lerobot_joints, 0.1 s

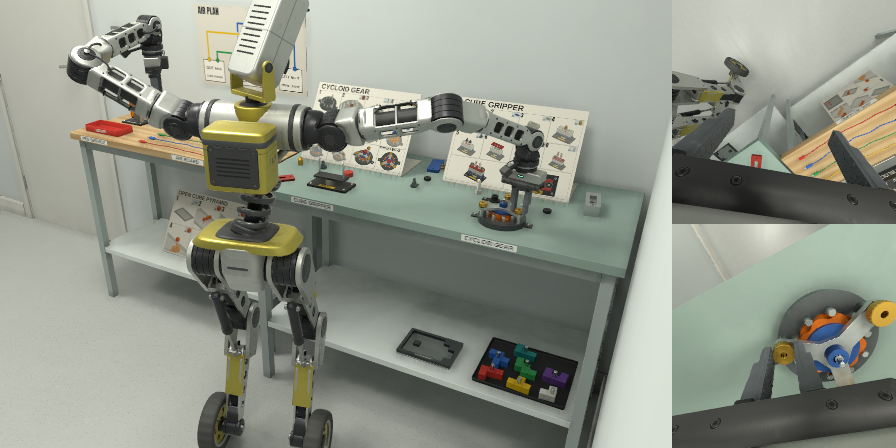R joints 15 106 -56 57 -52 67 156, 201 -733 65, 0 0 -100, 45 89 0, 24. L joints 22 121 -1 107 -55 102 -51, 285 425 317, 0 0 -100, 91 41 0, 110. Torso joints 402. Base. Camera -1472 -602 778, 88 22 -43, 24 -97 0
{"right_j1.pos": 14.5, "right_j2.pos": 106.3, "right_j3.pos": -56.4, "right_j4.pos": 57.0, "right_j5.pos": -51.6, "right_j6.pos": 67.4, "right_j7.pos": 155.8, "right_grip.pos": 22, "left_j1.pos": 22.4, "left_j2.pos": 121.1, "left_j3.pos": -1.3, "left_j4.pos": 107.0, "left_j5.pos": -55.0, "left_j6.pos": 102.0, "left_j7.pos": -51.4, "left_grip.pos": 100, "t1.pos": 401.7, "forward.pos": 0.0, "left.pos": 0.0, "turn_left.pos": 0.0}

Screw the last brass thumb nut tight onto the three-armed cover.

{"right_j1.pos": 14.5, "right_j2.pos": 106.3, "right_j3.pos": -56.5, "right_j4.pos": 57.0, "right_j5.pos": -51.5, "right_j6.pos": 67.3, "right_j7.pos": 156.2, "right_grip.pos": 31, "left_j1.pos": 22.4, "left_j2.pos": 121.1, "left_j3.pos": -1.3, "left_j4.pos": 107.0, "left_j5.pos": -55.0, "left_j6.pos": 101.9, "left_j7.pos": -51.4, "left_grip.pos": 100, "t1.pos": 401.7, "forward.pos": 0.0, "left.pos": 0.0, "turn_left.pos": 0.0}
